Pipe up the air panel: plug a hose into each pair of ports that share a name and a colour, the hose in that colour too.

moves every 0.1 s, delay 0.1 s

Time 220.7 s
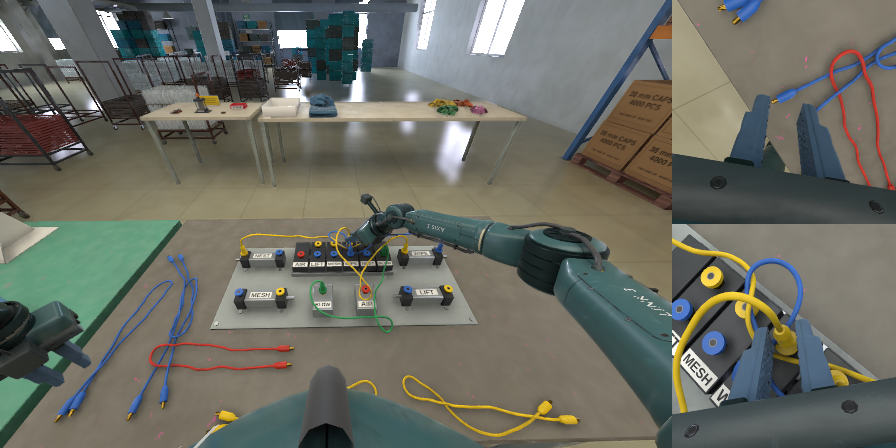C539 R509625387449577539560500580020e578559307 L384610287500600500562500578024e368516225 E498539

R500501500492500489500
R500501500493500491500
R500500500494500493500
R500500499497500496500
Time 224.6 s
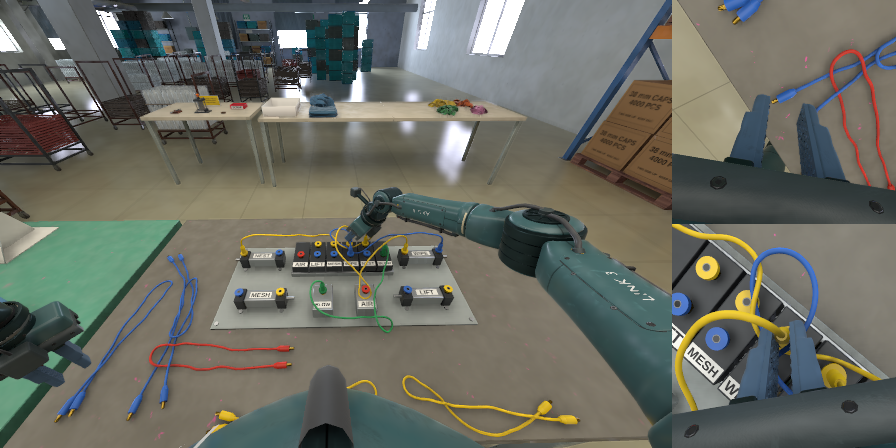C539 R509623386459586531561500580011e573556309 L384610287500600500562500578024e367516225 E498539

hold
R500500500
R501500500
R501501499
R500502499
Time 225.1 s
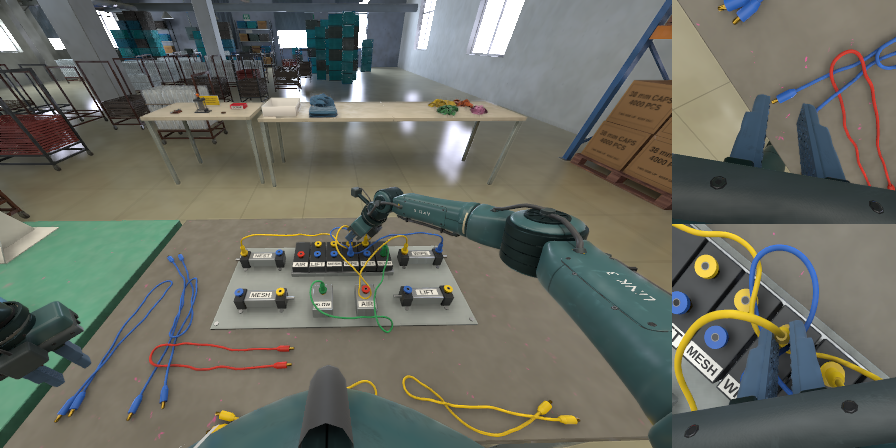C539 R509623386459586531561500580011e573556309 L384610287500600500562500578024e368516225 E498539

R500504500
R500506500
R500508500
R500509499
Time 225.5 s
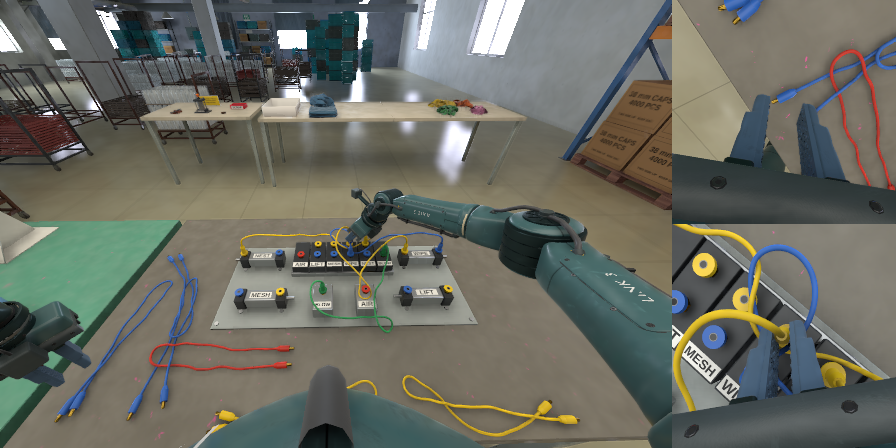C539 R509624387459585532561500580011e573557309 L384610287500600500562500578024e367516225 E498539

R500509499
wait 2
R500506500
R500504500498501500500
R500505500498506500500
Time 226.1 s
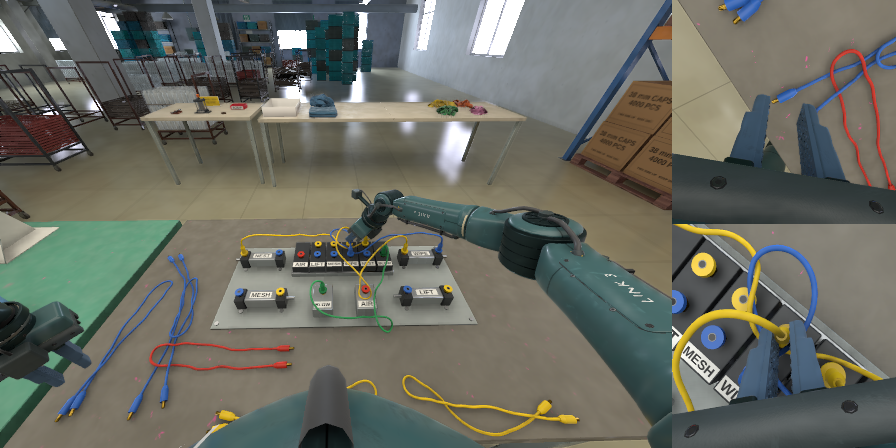C539 R509625387459585532561500579011e573557309 L385610287500600500562500578024e367516225 E498539

R500507500499511499500
R500508500500513499500
R500509500499513500500
R500509500499512500500
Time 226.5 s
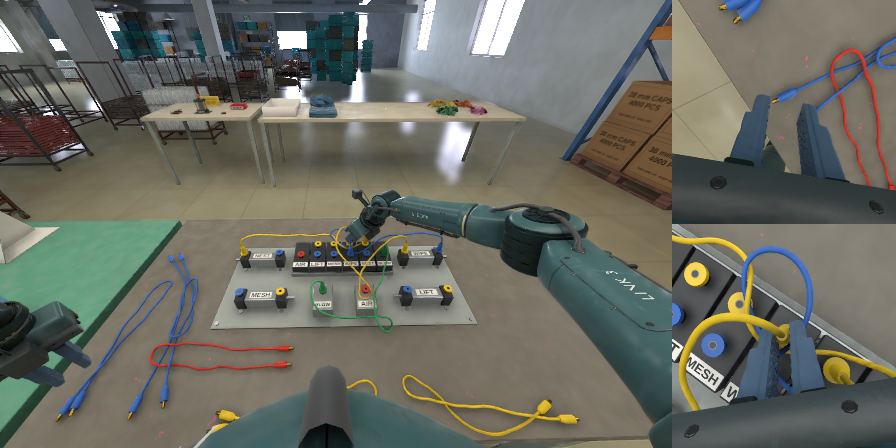C539 R509625387464585537572500569011e573554310 L385610287500600500562500578024e367516226 E498539

R500510500499510499500e494494502
R500510500499506499500e494497502
hold
hold
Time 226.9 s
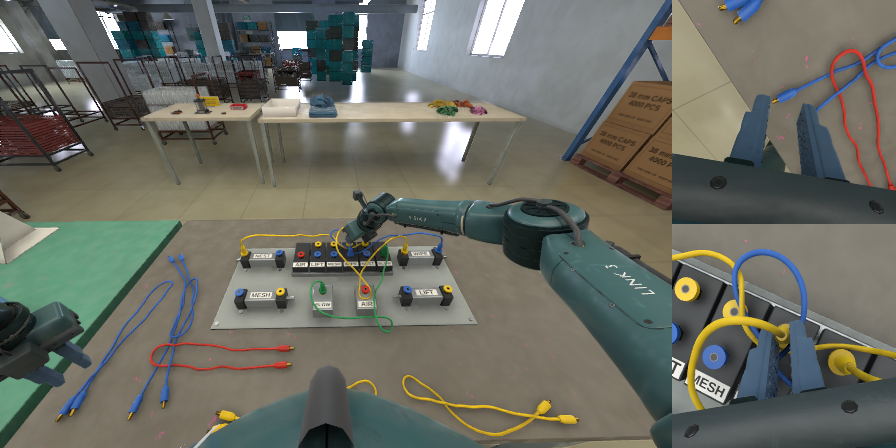C539 R509625387469586541580501560011e573552311 L385610287500600500562500578024e367516226 E498539

hold
R500511500500497499500
R500515500500494498500
R500519500500491498500
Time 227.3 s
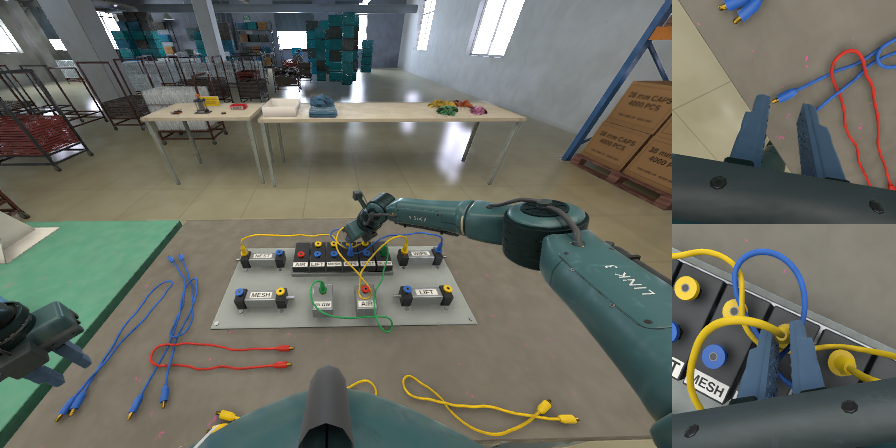C539 R509626387467586540577500563011e572553311 L384610287500600500562500578024e367516226 E498539

R500521500499489498500
R500522500499489499500
R500523500499490499500
R500523500498497498500
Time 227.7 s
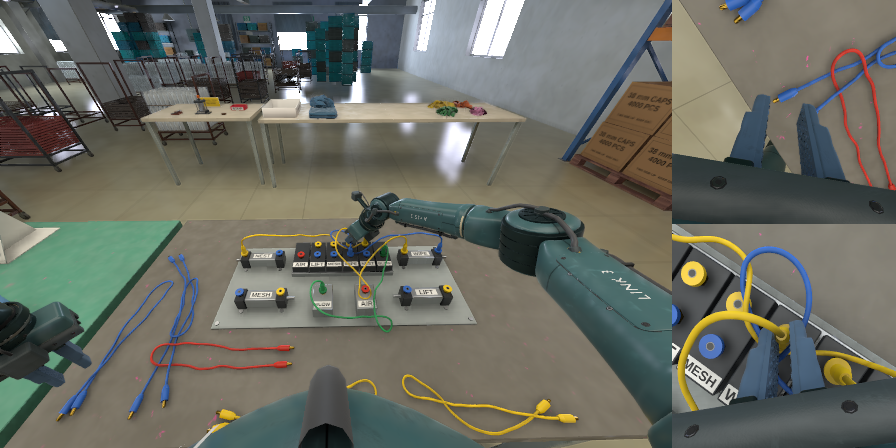C539 R509626388461585536567499575011e572556311 L384610287500600500562500578024e367516226 E498539

R500522500496504496500
R500516500497506498500
R501510499500505500500
R501507499500503501500
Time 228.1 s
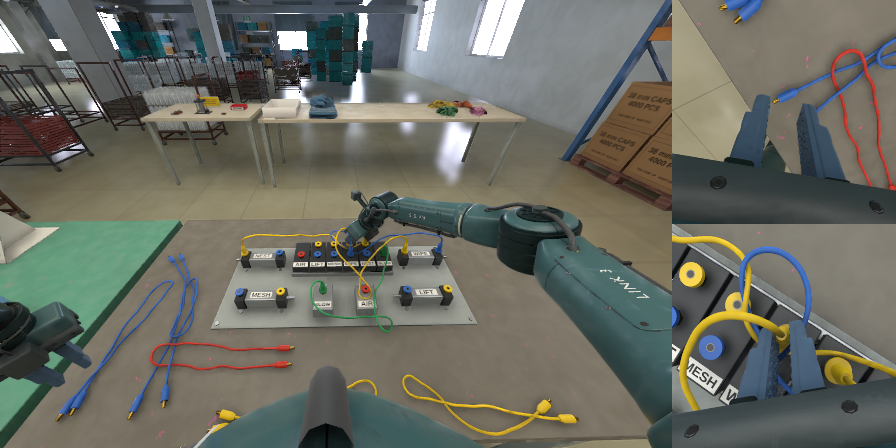C539 R509626387464586537571499570011e573554310 L385610287500600500562500578024e368516226 E498539

R500506500
R500505500
R500505500500500499500
hold
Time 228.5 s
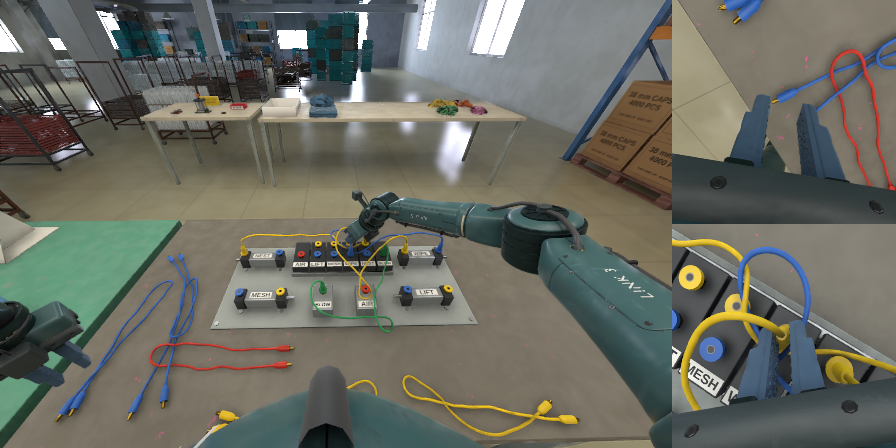C539 R509626387464586537572500569011e573554310 L385610287500600500562500578024e368516225 E498539

hold
R500509500
R500512500499500499500
R500516500
R500520500498500498500
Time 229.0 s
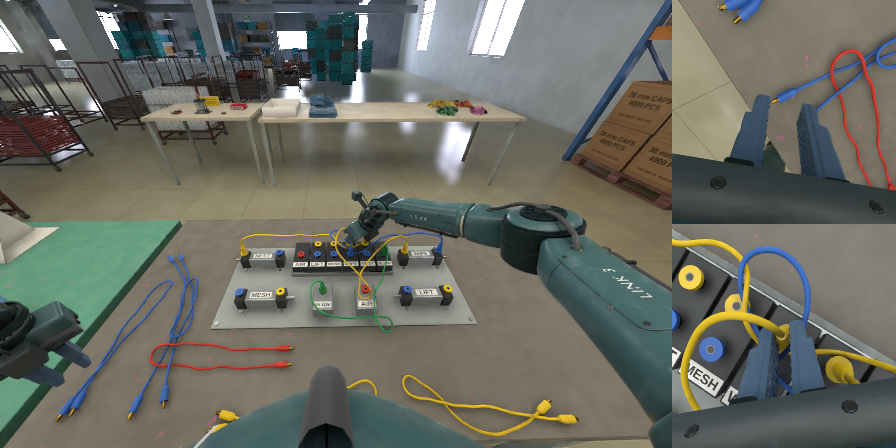C539 R509626387464586537572500569011e572555311 L384610287500600500562500578024e367516226 E498539

hold
hold
hold
hold
R500514500499500499500
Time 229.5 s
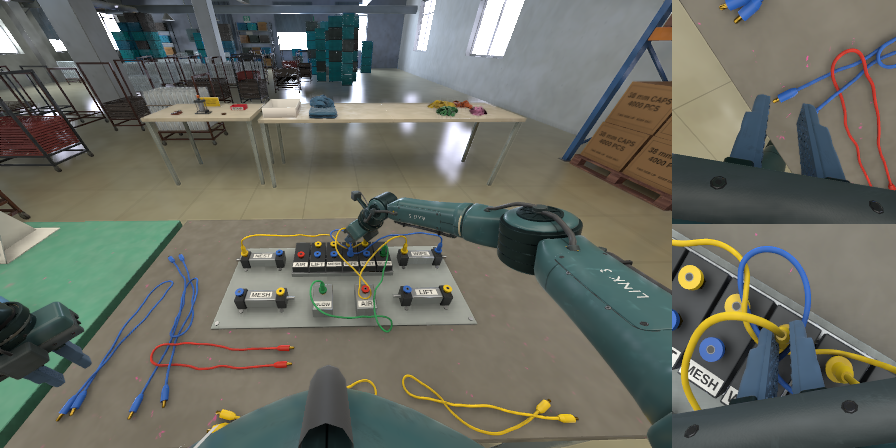C539 R509626388465586537572500569011e572555311 L384610287500600500562500578024e367516226 E498539

R500508500500501500500
R500503500501503500500
R500500500503506501500
R500499500503509502500
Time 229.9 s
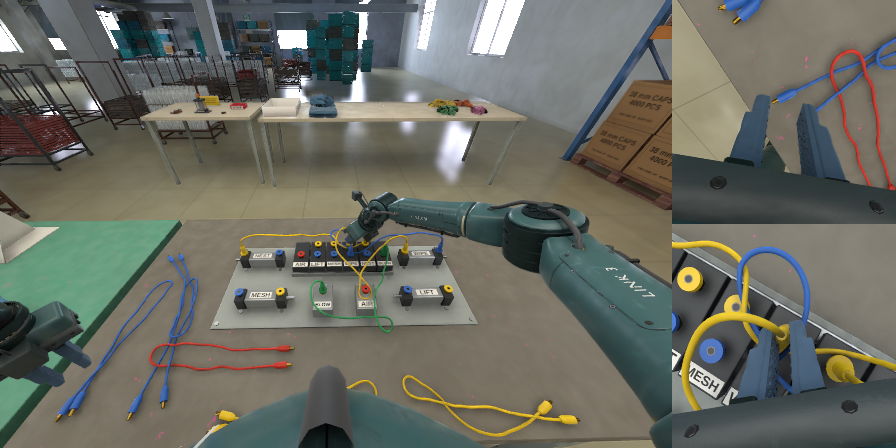C539 R509625386466585541575499566011e574553310 L385610287500600500562500578024e367516225 E498539

R500501500503511501500
R500506500501512500500
R500510501500513500500
R500514501499515499500
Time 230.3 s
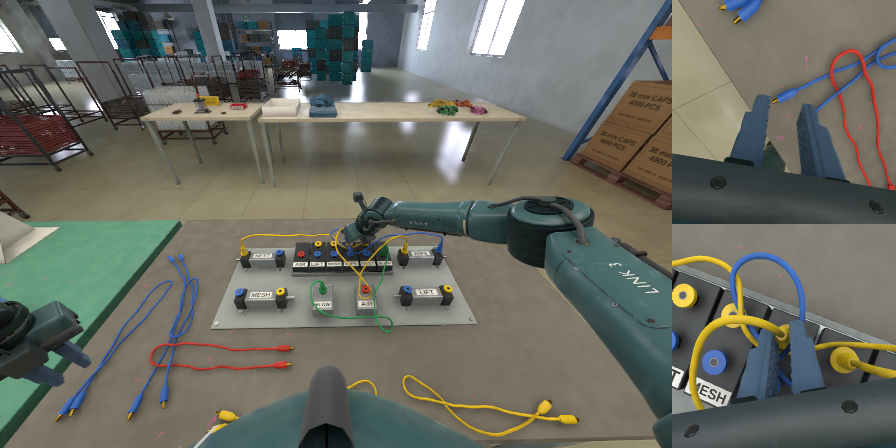C539 R509626387473583548586498552011e573551311 L384610287500600500562500578024e367516226 E498539

R501516501499516499500
R501517501499517499500
R501518500498517500500
R501518501498516500500
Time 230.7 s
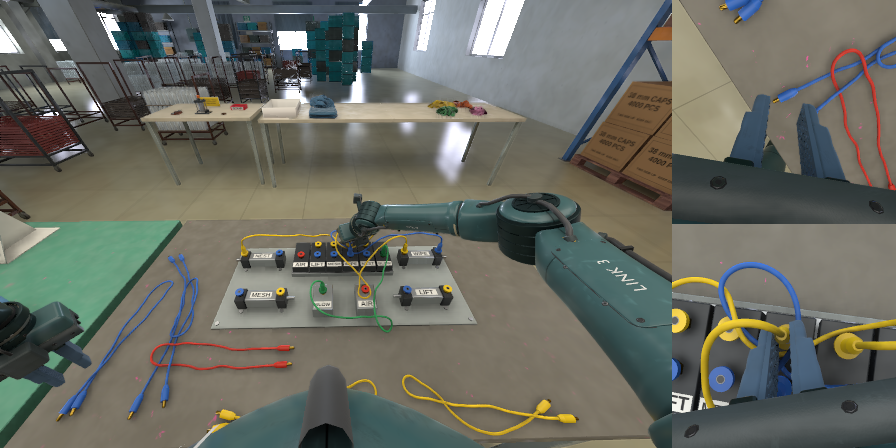C539 R509626387486583554596498529011e569550312 L384610287500600500562500578024e367516226 E498539

R501518500498515500500
R501514500498510500500
R501509500e496500500
R501507500499500500500
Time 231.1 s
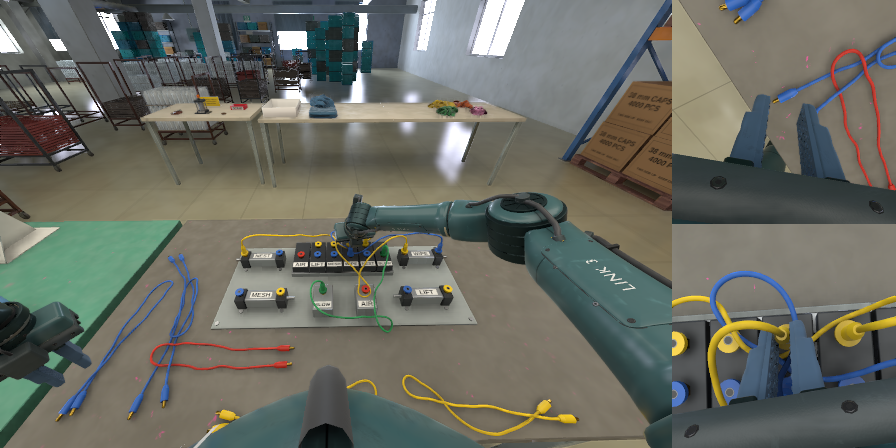C539 R509626387493583555599498515011e566550312 L385610287500600500562500578024e367516226 E498539

R500506500
hold
hold
R500511501498500500500
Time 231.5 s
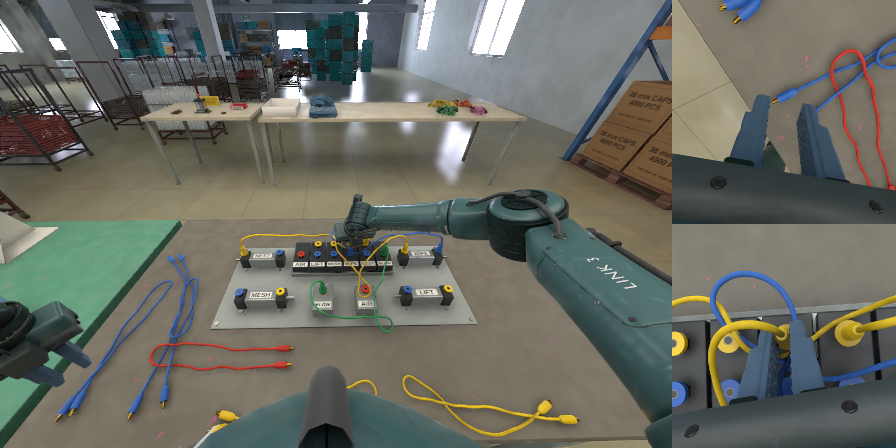C539 R509626387493583555599498516011e566549312 L385610287500600500562500578024e368516225 E498539

R500517501497500499500
R500522501497500499500
R501526501
R501528500
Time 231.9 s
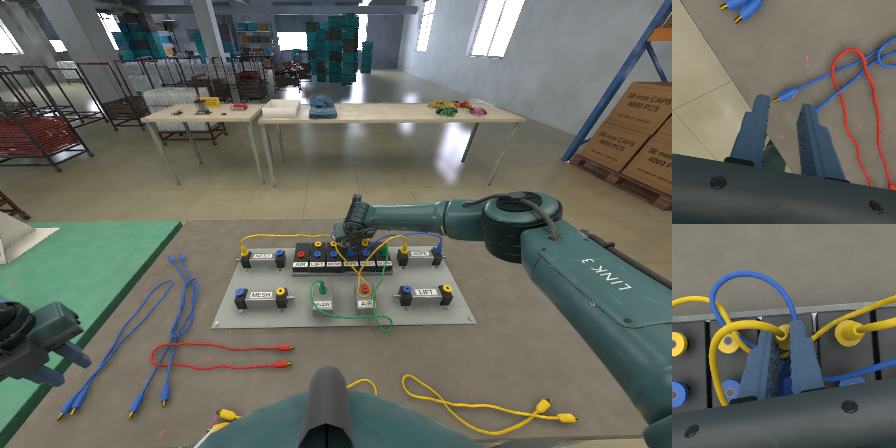C539 R509626388494583555599498515011e565551313 L384610288500600501562500578024e367516227 E498539

R501528500
hold
R501522500496500499500
R501514500497500500500
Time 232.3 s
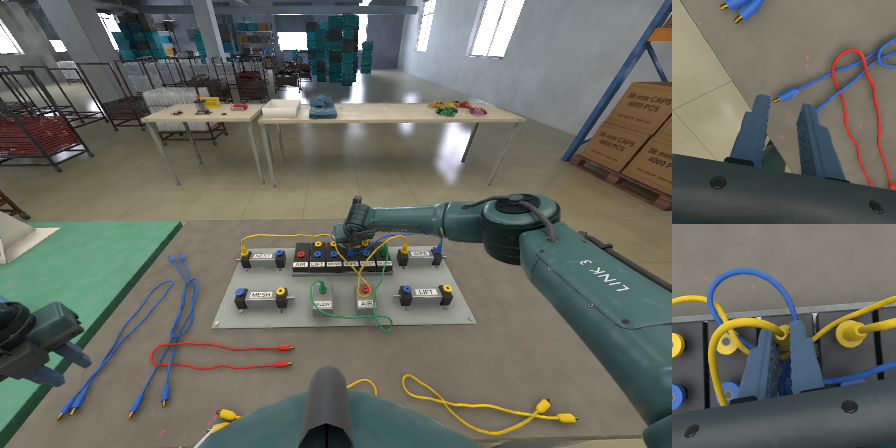C539 R509627388493583555599498515011e565551313 L384610287500600500562500578024e367516226 E498539

R501506499499500500500
R500503499
R500502499
R500501500
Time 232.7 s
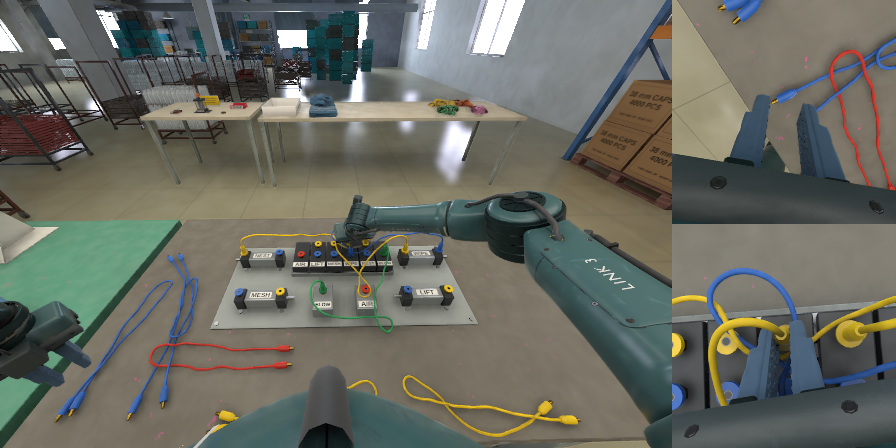C539 R509627387493583555599498515011e566550312 L384610287500600500562500578024e368516225 E498539

R500501500500500500500
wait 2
R500499500
R500498500
hold
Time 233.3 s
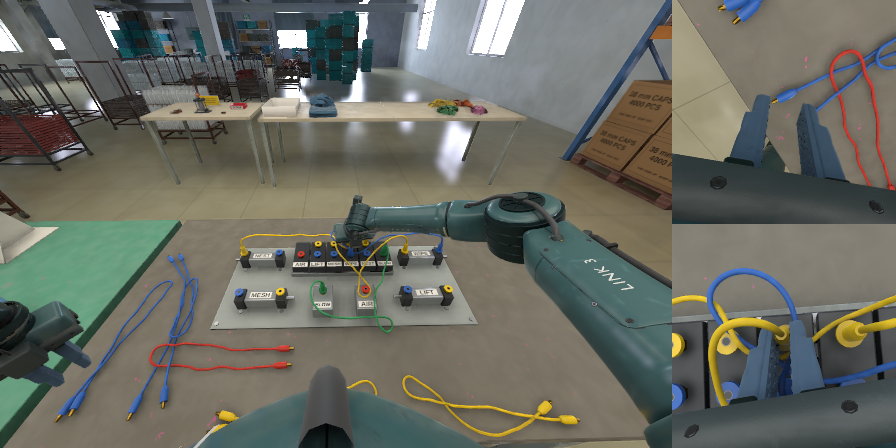C539 R509627387493583555599498515011e566550312 L384610287500600500562500578024e368516225 E498539

hold
R500499500
R500501501500500500513
hold
hold
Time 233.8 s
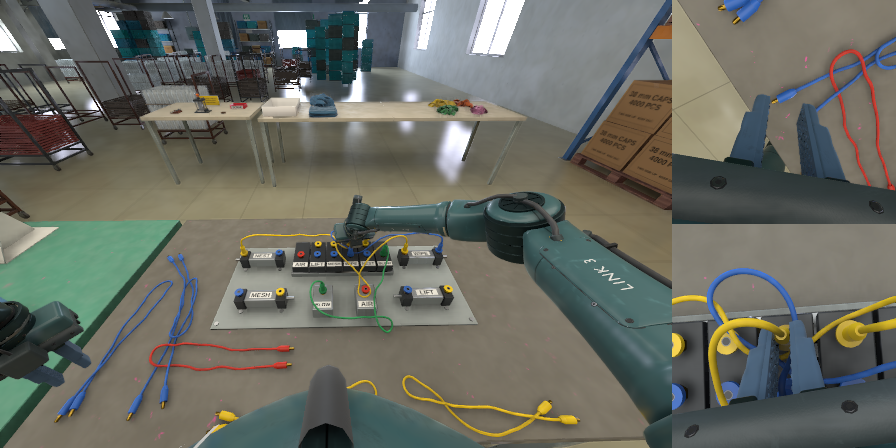C539 R509627387493583555599498515016e565550312 L384610287500600500562500578024e367516225 E498539

hold
R501501499
R500496497
R501490496501500500512
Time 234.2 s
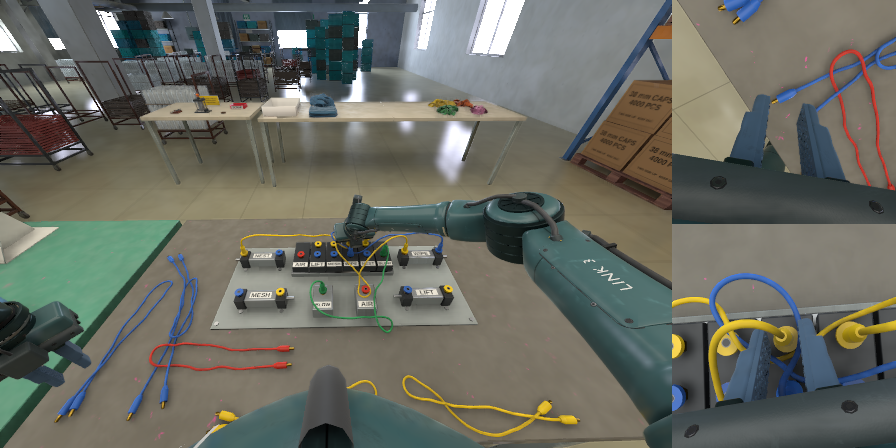C539 R509627386493583555599498515024e566550312 L384610287500600500562500578024e367516225 E498539

R501484493503498501500
R501482490506496502500
R503480486508495503500e527485495
R504480483509494503500e528487494
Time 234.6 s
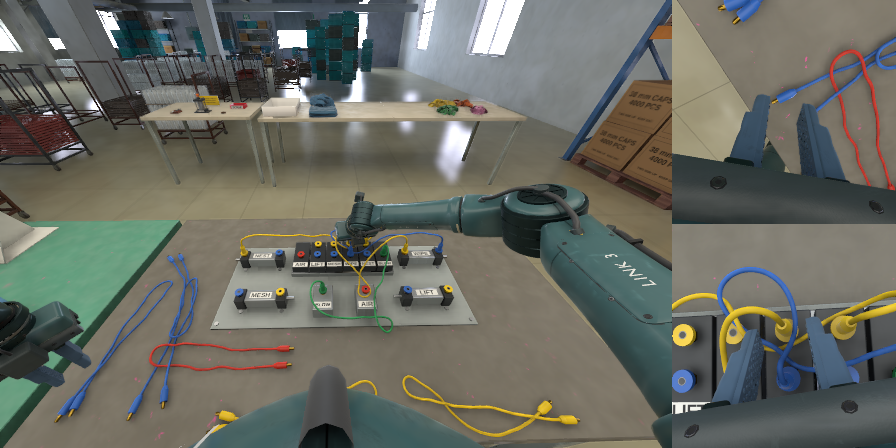C539 R510620383490579560598499519036e574545311 L384610287500600500562500578024e367516225 E498539

R506484482509494503500e528491492
R507488482508495503500e527497491
R506491485506496502500
R505495488504497501500
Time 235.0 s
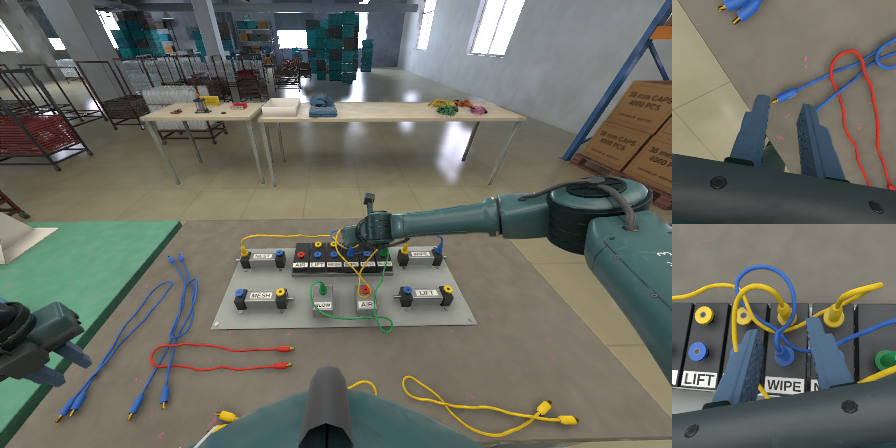C539 R512613375481570568596500527036e586542307 L384610287500600500562500578024e367516225 E498539

R502496494
hold
hold
hold
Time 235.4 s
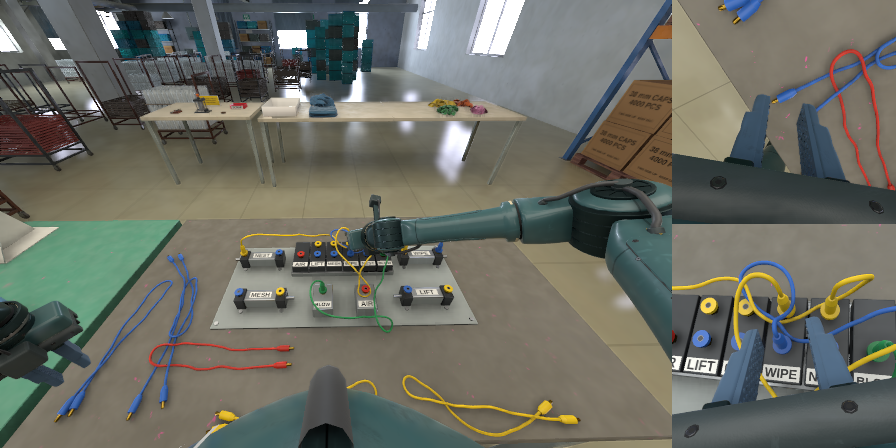C539 R513611373479568570596500528036e588542306 L385609287500600500562500578024e368516225 E498539

hold
R499505507498496499485
R497510515496492498500
R496515520493489497500
R495518521492487497500
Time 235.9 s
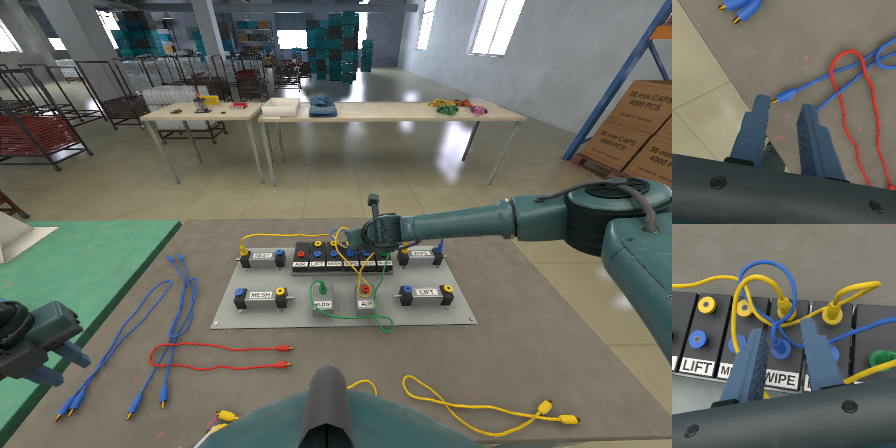C539 R512615377475572565593499536021e584541308 L384609287500600500562500578024e368516225 E498539

R494517519493488497500
R494516517495490498500
R496517513e485513504
R497514508499498499500e491516502
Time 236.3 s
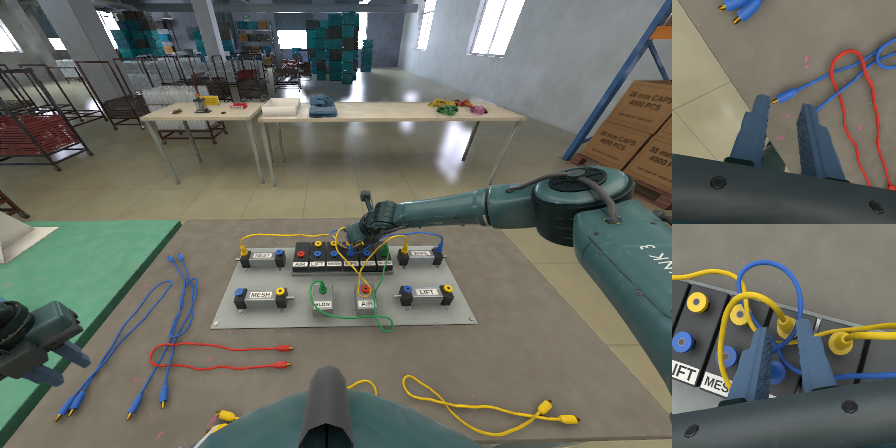C539 R510622385468578554586500551021e575543311 L385610287500600500562500578024e368516225 E498539

R498508503e496509500
Re498502500
hold
R500501500500500500479
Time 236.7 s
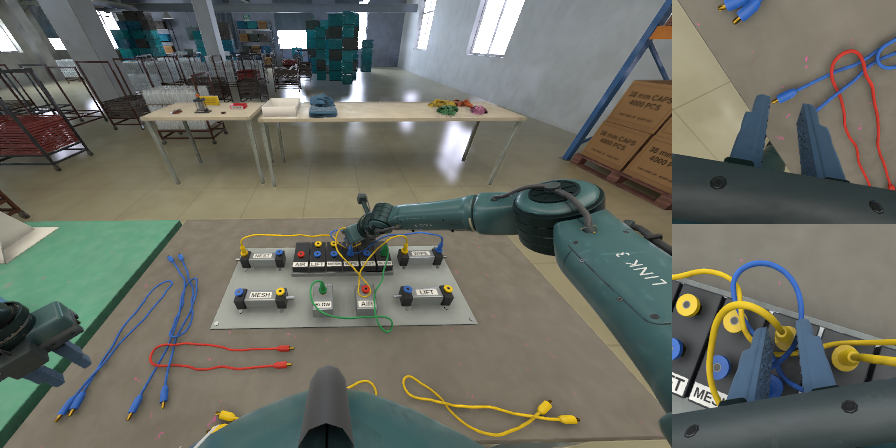C539 R509625386468579553586500551021e574545311 L385610287500600500562500578024e368516225 E498539

hold
hold
hold
hold
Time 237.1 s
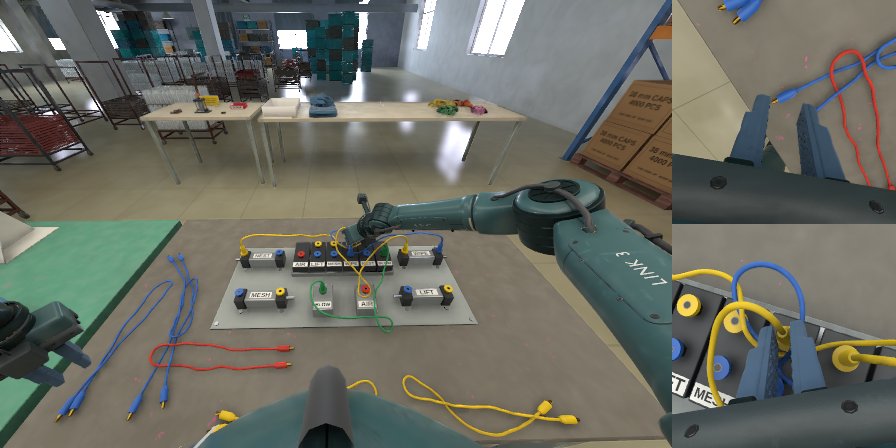C539 R509625386468579553586500551011e574545311 L385610287500600500562500578024e368516225 E498539

hold
R501509501499500499500
R500516501498500499500
R500522501498500498500
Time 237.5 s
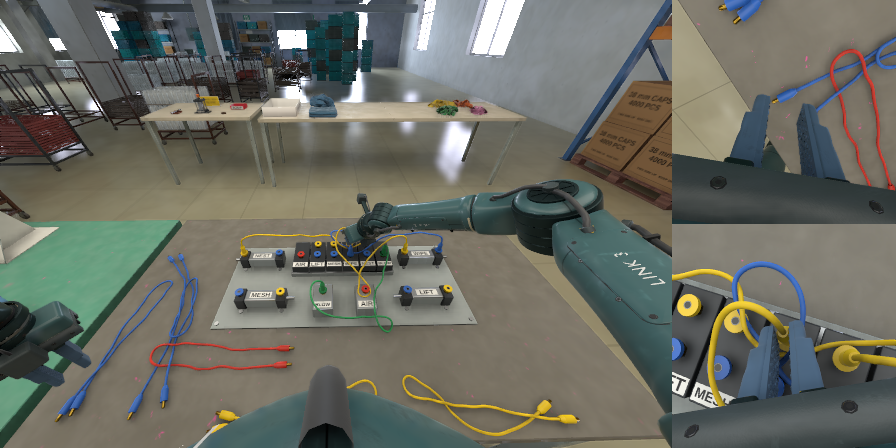C539 R509625387468579553586500551010e573546312 L384610287500600500562500578024e367516226 E498539

R501527501497500498500
R501528501496500497500
R500529501495500497500
R500529501
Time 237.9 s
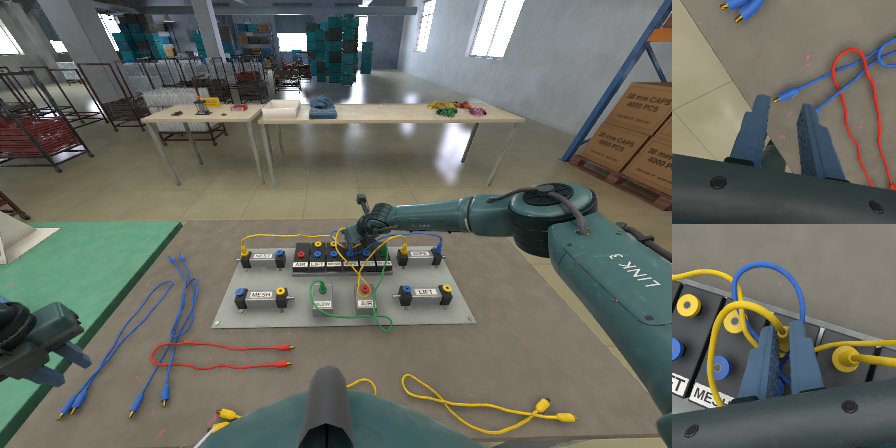C539 R509625388468579553586500551010e573547313 L384610288500600501562500578024e367516227 E498539

R500527501497501498500
R500520500498501499500
R500511500499500499500
R500507500499500500500
